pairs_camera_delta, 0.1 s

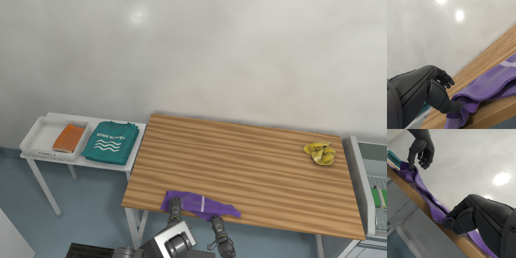R 104 509 1796, -20 -6 98, -14 -99 -9, 0, tips 12 31 105, 18 44 106, 3 41 106, -11 38 102, -23 40 92. L -85 422 1784, -3 8 100, -2 100 -8, 40, tips 13 -13 104, 17 -65 105, 3 -66 105, -11 -66 102, -23 -68 92. Base. Camera 1651, 3 -69 -72

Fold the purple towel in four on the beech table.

R: position x=+0 y=+0 z=+1 thumb thumb_x=+5 thumb_y=+34 thumb_z=-18 index index_x=-2 index_y=-21 index_z=-10 middle middle_x=+2 middle_y=-11 middle_z=-6 ring ring_x=+0 ring_y=+1 ring_z=+0 little little_x=+0 little_y=+1 little_z=+0 | L: position x=-6 y=+1 z=+1 rotation rx=-0.1 ry=+1.0 rz=+1.1 grip=+6 thumb thumb_x=+0 thumb_y=+6 thumb_z=+0 index index_x=+0 index_y=-6 index_z=+0 middle middle_x=+0 middle_y=-5 middle_z=+0 ring ring_x=+0 ring_y=-6 ring_z=+0 little little_x=+0 little_y=-6 little_z=+0 | base forward=+0 left=+0 turn_left=+0.0
